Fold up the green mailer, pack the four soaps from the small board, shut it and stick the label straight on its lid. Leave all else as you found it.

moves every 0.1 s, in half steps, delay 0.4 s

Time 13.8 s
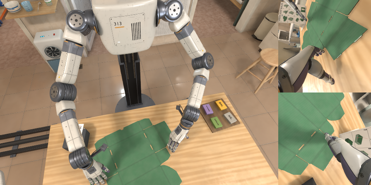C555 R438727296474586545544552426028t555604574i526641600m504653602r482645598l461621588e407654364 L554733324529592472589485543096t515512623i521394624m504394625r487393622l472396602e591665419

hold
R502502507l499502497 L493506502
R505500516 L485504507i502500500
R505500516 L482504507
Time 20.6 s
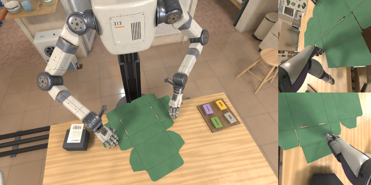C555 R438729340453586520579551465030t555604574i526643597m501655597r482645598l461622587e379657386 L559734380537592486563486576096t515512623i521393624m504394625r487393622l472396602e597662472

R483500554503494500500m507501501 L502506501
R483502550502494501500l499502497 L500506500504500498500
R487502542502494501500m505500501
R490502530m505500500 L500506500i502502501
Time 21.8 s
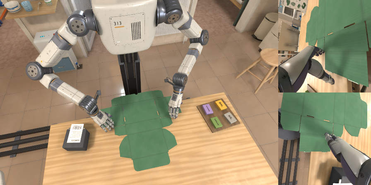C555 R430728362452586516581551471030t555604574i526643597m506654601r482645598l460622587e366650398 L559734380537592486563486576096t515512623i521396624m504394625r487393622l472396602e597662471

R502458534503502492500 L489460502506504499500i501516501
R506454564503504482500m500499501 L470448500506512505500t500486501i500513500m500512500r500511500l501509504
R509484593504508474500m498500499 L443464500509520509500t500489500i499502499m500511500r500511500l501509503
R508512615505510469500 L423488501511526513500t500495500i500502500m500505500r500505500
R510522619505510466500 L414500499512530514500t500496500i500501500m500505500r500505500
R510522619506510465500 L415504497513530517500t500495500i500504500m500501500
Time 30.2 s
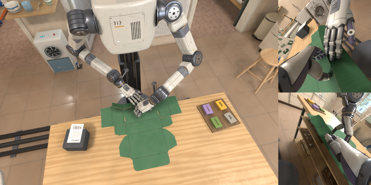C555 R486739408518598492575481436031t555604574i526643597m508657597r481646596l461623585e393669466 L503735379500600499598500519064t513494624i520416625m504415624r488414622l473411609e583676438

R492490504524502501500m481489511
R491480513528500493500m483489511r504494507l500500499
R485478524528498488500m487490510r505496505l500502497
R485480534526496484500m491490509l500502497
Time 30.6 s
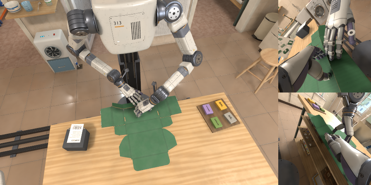C555 R486739408517598493575483436031t555604574i526643597m507656596r481646596l460623585e392669465 L503735379500600499598501519064t513494624i520415625m504415625r488414622l473411609e583676438

R487482538525494483500m495494506r501499501
R489488539522494484500m497495505r501504496
R489498542519494487500m503501500r501504495
R490504540514496491500m508504498r502502498
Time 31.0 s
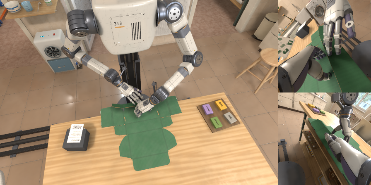C555 R484733412525597506575484436027t555604574i526643597m493649605r483640603l460621588e382666458 L503735379500600499598500518064t514494624i521416625m504415624r488414622l473411609e584676438

R491508536m508504497r502500499
R494510535m508505495
R494514532r501497503
R494518528r500498502
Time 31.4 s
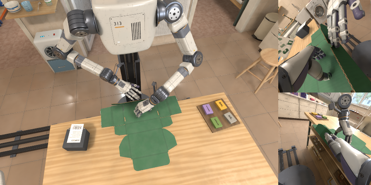C555 R482730420535592518576483438026t555604574i526643597m494647608r482646597l460621588e374662453 L503735378500600499598500518064t514494624i521416625m504415624r488414622l473411609e584676438

R496516519r499497504
R499512512
Rr498495508
Rr498493509
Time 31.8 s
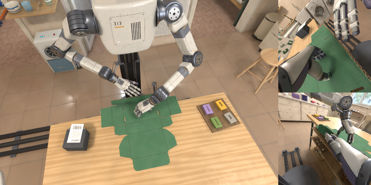C555 R481731426537591519576482437029t555604574i526643597m504653602r484649592l460621588e374659457 L503735379500600499598500518064t514494624i521416625m504415624r488414622l473411609e584676438

Rr498493509
R493508502r498491511
R462508512508498503500r497491511
R427506518511498505500r496490511
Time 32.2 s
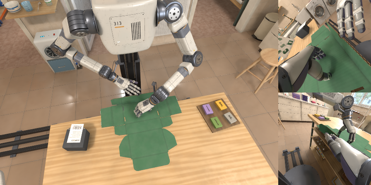C555 R481732428537591519576482437029t555604574i526643597m504654602r484651590l460621588e374659458 L503735379500600499598500518064t514494624i521416625m504415624r488414622l473411609e584676438

R406498506523502509500r495490511
R408484490536506512500r499499500
R411476477547508514500r501504496
R414472472551508518500r501505495
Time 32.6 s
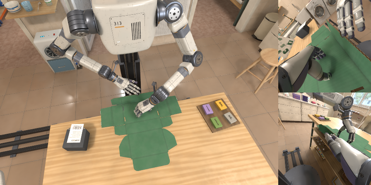C555 R477732429537591520576483438029t555604574i526643597m504654602r486646597l460621588e368654456 L504735379500600499598501518064t514494624i521415625m504414625r488414622l473411609e583676438

R415472470551508518500
R414476469551508518500
R419486465548508515500r500501499
R428494460542506513500
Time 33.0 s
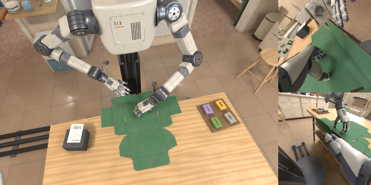C555 R458728428531586541574505433029t555604574i526643597m504654602r482643600l460621587e355642437 L503735379500600499598500518064t514494624i521416625m504415624r488414622l473411609e583676438

R455496470527504507500
hold
R498500499
hold
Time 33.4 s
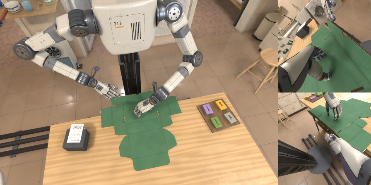C555 R440724422524571566568537437029t555604574i526643597m504654602r483645597l460621587e350628417 L503735378500600499598500518064t514494624i521416625m504415624r488414622l473411609e583676438

hold
hold
hold
hold
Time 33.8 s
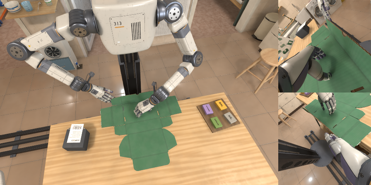C555 R436723419523566572567543439029t555604574i526643597m504654602r483645597l460622587e349627415 L503735378500600499598500518064t514494624i521416625m504415624r488414622l473411609e583676438

R503502500
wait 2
Rl500502497
hold
R501500491
R504500474
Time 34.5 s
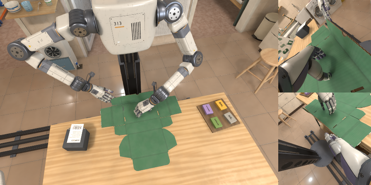C555 R437723420523566572566543439029t555604574i526643597m504654602r483645597l460622587e349627416 L503735378500600499598500518064t514494624i521416625m504415624r488414622l473411609e584676438

R506500458
R508500451
R511500451
R517500450
R525500452
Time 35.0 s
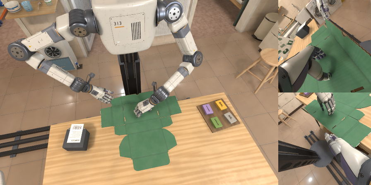C555 R437723415523566572567543439029t555604574i526643597m504653602r483645597l461622587e350629415 L503735378500600499598500518064t514494624i521416625m504415624r488414622l473411609e583676438

R535500456
R540500465500502500500
R544500473i501502498
R547500483
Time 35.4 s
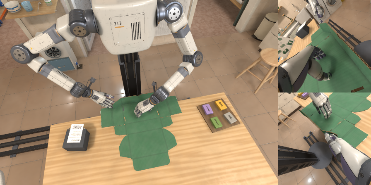C555 R441723406523566572567543439028t555604574i526642598m504653603r483645597l461622587e352634413 L503735378500600499598500518064t514494624i521416625m504415624r488414622l473411609e584676438

R549500494i502502498
R548500503
R545502513
R540502520i501501499
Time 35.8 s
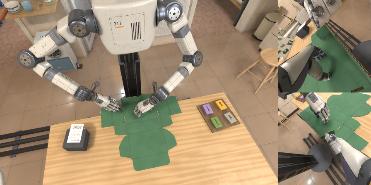C555 R450723401524566572566543439029t555604574i526643597m504654602r483645597l461622587e356642412 L503735378500600499598500518064t514494624i521416625m504415624r488414622l473411609e584676438

R533500526
R524500528i501500500
R517500527i501499501
R513500527
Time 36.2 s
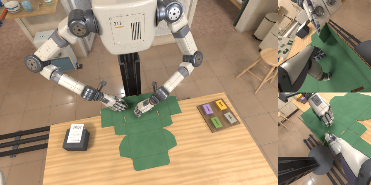C555 R459723403524566572566543439030t555604574i527645596m504654602r483645597l461622587e360649412 L503735378500600499598500518064t514494624i521416625m504415624r488414622l473411609e584676438

R509500531
R508500530
R504500518
Ri500499500
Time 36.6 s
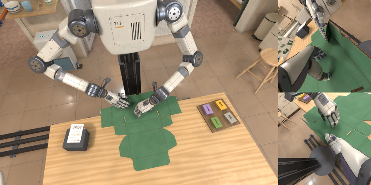C555 R462723409524566572566543438030t555604574i527645596m504654602r483645597l461622587e362652415 L503735378500600499598500518064t514494624i521416625m504415624r488414622l473411609e584676438

hold
R498502489i500499501
R494502471i500500501
R487500456
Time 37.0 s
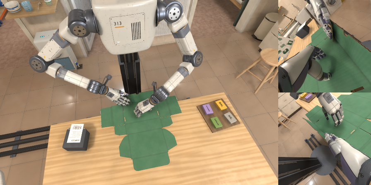C555 R463723413524566571566543438030t555604574i527645595m504654602r483645597l461622587e361652416 L503735378500600499598500518064t514494624i521416625m504415624r488414622l473411609e583676438

R478500452i499498502
R467500456
R456502463i500499501
R441498469
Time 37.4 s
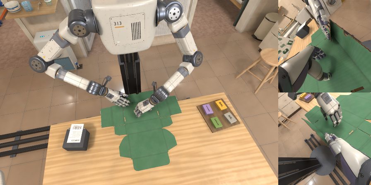C555 R462723408524566572566543439030t555604574i527645595m504654602r483645597l461622587e362652414 L503735378500600499598500518064t514494624i521416625m504415624r488414622l473411609e583676438

R421490472
R407478482
R400470498l499501499
R420472511
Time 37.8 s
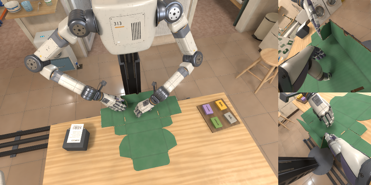C555 R453723401524566572566543439029t555604574i527643597m504654602r483645597l461622586e358645412 L503735378500600499598500518064t514494624i521415625m504415624r488414622l473411609e583676438

R458484507l500501498
R489496502l500502497
Rl500501498
hold
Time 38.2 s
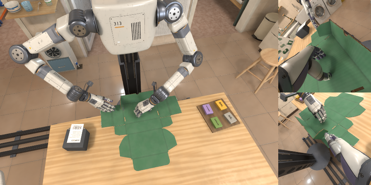C555 R435718399524566571566543438029t555604574i527643597m504654602r483645597l460623586e350627411 L503735378500600499598500518064t514494624i521416625m504415624r488414622l473411609e584676438

R500500503
R504500538
R509502579
R522504603
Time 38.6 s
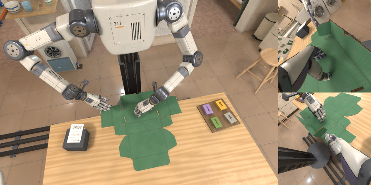C555 R433717400524566572566543439029t555604574i527643597m504654602r483645597l461622587e349625411 L503735378500600499598500518064t514494624i521416625m504415624r488414622l473411609e583676438

R537506602
R559510583
R575514560
R590520529
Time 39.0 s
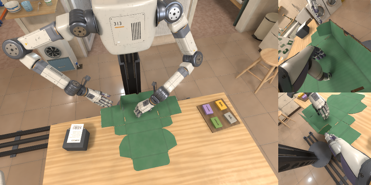C555 R435718413523566572566543439029t555604574i527643597m504654602r483645597l461622587e349622413 L503735378500600499598500518064t514494624i521416625m504415624r488414622l473411609e584676438

R596520504
R571502478
R536480462
R510476460
